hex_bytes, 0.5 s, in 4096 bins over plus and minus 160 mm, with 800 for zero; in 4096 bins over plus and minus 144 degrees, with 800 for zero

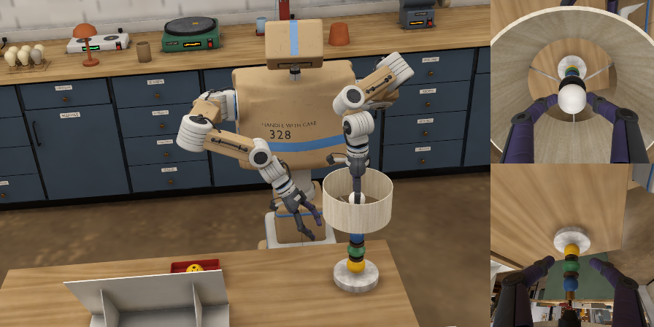R 136 1161 1554, 52 83 -21, 37 0 93, 55, tips 0 -36 146, 0 35 147. L 254 1018 1506, 0 100 0, 10 0 99, 40, tips 0 29 146, 0 -28 147. Base. Camera 1328, -4 51 86, 100 7 0

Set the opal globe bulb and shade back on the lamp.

7F880080C8008008008FF8008008008008008007EF8017FE800800800CC5800800800800800800800800800
